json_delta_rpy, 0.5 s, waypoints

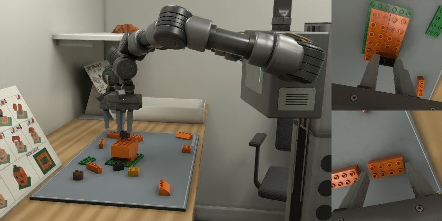R 631 -233 839, 0 0 -100, 88 -47 0, 61. L 581 27 897, 0 0 -100, 95 -31 0, 24. Base. Camera 534 1391 1242, -7 -98 -20, -100 6 2

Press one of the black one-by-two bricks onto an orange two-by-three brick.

{"right": {"position": {"x": -0.1, "y": 0.1, "z": 0.2}}, "left": {"position": {"x": 5.3, "y": -1.7, "z": -8.0}, "rotation": {"roll": -0.1, "pitch": 0.3, "yaw": -0.7}, "grip": 0.00}}
